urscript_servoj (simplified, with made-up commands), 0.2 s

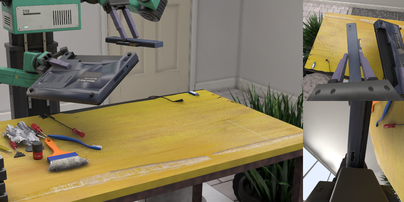R joints -17 21 -32 114 -91 -27 -142, 476 -57 890, 98 18 4, -5 49 -87, 27. L joints 69 40 -45 112 -131 113 62, 487 137 983, 54 14 -83, 27 -96 0, 37. Torso joints 674. Camera 1811 -553 1230, -83 48 -29, 50 87 1
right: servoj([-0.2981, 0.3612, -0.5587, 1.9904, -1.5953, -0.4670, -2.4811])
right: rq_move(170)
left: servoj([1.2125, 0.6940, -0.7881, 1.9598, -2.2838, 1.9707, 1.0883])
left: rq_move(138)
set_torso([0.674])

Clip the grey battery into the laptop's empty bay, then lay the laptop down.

right: servoj([-0.2954, 0.3635, -0.5500, 1.9808, -1.6500, -0.4671, -2.6841])
right: rq_move(255)
left: servoj([1.3432, 0.5828, -0.9409, 1.9158, -2.2585, 1.9934, 1.2592])
left: rq_move(255)
set_torso([0.672])
